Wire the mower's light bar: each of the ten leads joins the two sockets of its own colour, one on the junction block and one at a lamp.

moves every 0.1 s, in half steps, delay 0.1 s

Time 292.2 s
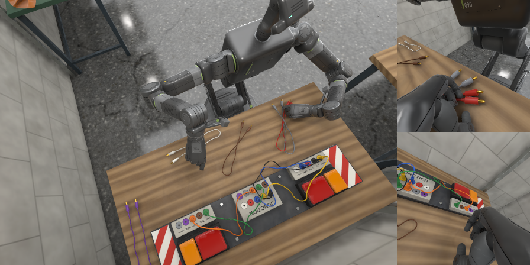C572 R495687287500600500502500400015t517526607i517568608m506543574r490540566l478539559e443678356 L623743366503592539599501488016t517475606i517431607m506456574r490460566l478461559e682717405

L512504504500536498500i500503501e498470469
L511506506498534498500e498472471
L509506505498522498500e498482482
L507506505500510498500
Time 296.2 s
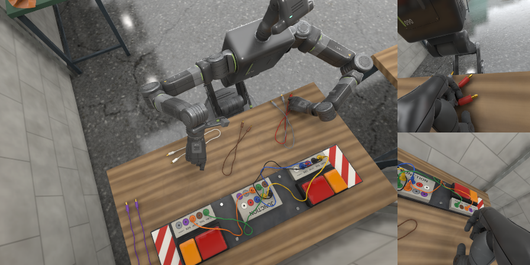C572 R495687287500600500502500400015t517526607i517568608m506543574r490540566l478539559e443678356 L631743372520595525578500437014t517474606i517432607m506456574r490460566l478461559e687696400

Lt500495501i500505501
hold
Lt500496500i501505500
Li501505500
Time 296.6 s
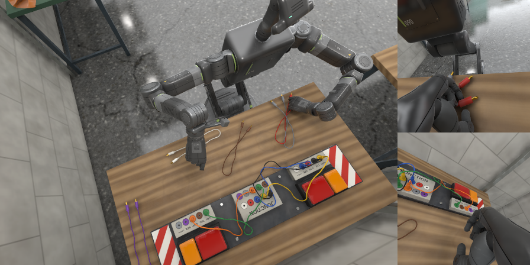C572 R495687287500600500502500400015t517526607i517568608m506543574r490540566l478539559e443678356 L631743372520595525578500437009t518470607i518436608m506456574r490460566l478461559e687695400

Lt500498500i501505500
Lt500498500i500505500
Lt500497500i500505500
Lt500499500i500501500
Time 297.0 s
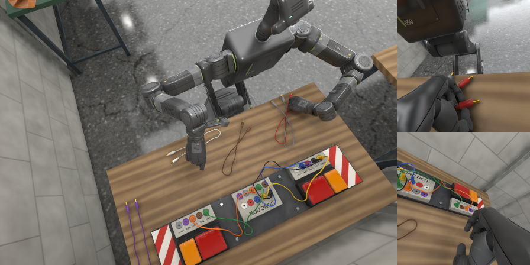C572 R495687287500600500502500400015t517526607i517568608m506543574r490540566l478539559e443678356 L631743372520595525578500437005t518469606i519441608m506456574r490460566l478461559e687696400

Lt501490495i502510494m500500499r500500498l501500499
Lt502480488i504519486m500500497r500500497l501499498
Lt504473482i506524480l501500497
Lt503474483i505523482m500500497r500500497l501500497
